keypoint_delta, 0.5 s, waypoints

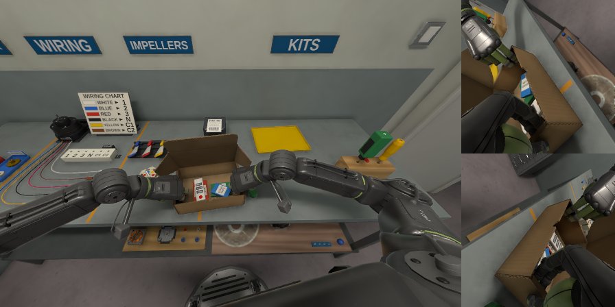R 43 502 308, 5 90 43, -98 13 -16, 5, tips 16 37 123, 24 58 125, 6 57 125, -10 43 55, -22 42 50. L -194 502 269, -13 92 37, -98 -7 -17, 5, tips 15 -38 124, 24 -57 126, 6 -58 125, -10 -42 56, -22 -42 51. Base. Head -12 46. Camera 568, 0 72 69, 100 0 0

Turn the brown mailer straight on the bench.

R500500499505500500496501499t500497500i500503500m500503500r500500500l500500500 L500500500495499499504500501t500503500i500497500m500497500r500501500l501501501 B500500500
